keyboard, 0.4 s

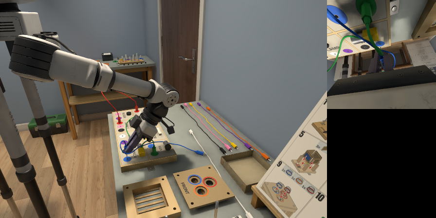R -130 414 575, -60 78 -18, 29 0 -96, 12. Base. Camera 1285, -1 43 90, 100 3 0

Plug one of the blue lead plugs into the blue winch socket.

> f8 x12
